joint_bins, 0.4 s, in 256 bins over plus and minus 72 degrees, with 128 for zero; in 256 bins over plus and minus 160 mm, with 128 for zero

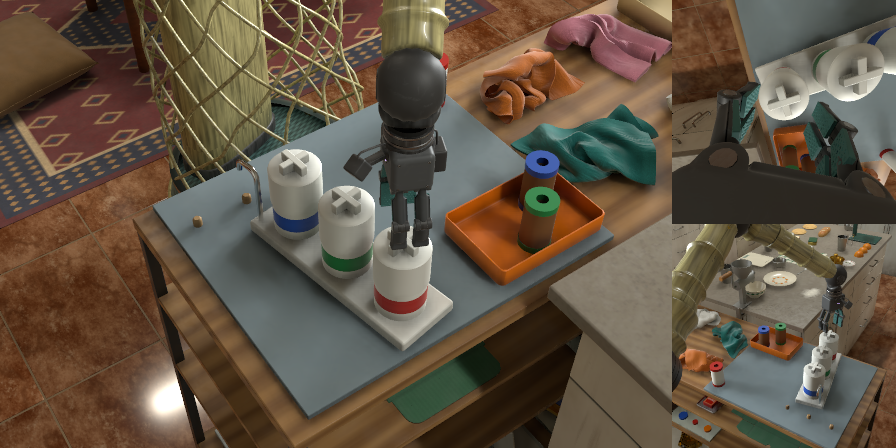R joints 111 2 -43 78 51 -53 78, 799 -589 1022, -1 0 -100, -70 71 1, 70. Torso joints 817. Camera 1243 -1318 1940, -41 53 -74, 81 59 -2

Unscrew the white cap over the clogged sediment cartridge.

128 128 128 128 128 128 128 159 128
